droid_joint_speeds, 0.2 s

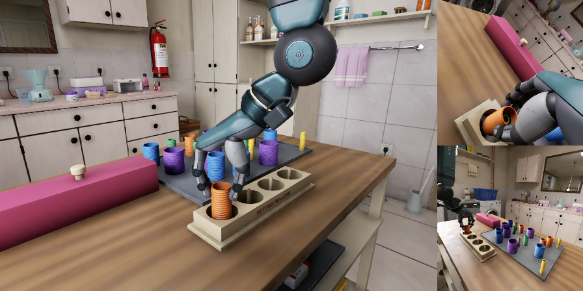R joints -22 58 131 -46 0, 427 163 74, 0 0 -100, 93 38 0, 27, tips 15 25 124, 24 67 125, 6 69 126. Torso joints 808. Camera 138 417 274, 72 -62 -30, -66 -75 -2

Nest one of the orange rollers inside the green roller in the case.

[0.00, 0.15, -0.10, -0.05, 0.00, 0.87, -0.005, -0.006, 0.001, 0.000, 0.000, 0.000, 0.000, 0.000, 0.000, 0.000]
